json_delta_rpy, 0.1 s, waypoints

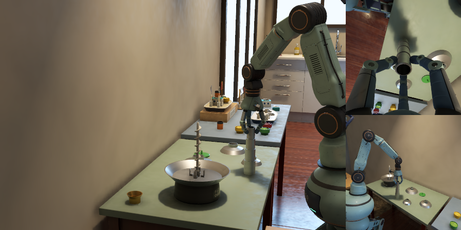R 201 -298 198, 0 0 -100, 88 -47 0, 33, tips 0 -24 147, 21 12 147, -21 13 147. Base. Camera 616 1469 650, -4 -98 -21, -100 4 0

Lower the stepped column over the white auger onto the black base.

{"arm": {"position": {"x": 0.3, "y": -0.1, "z": 1.0}, "rotation": {"roll": 0.0, "pitch": -0.6, "yaw": 0.0}, "grip": 0.10, "thumb": {"thumb_x": 0.0, "thumb_y": 15.5, "thumb_z": -7.1}, "index": {"index_x": -17.8, "index_y": -10.5, "index_z": -9.3}, "middle": {"middle_x": 17.4, "middle_y": -10.1, "middle_z": -8.7}}, "base": {"forward": -0.4, "left": 0.2, "turn_left": 0.0}}
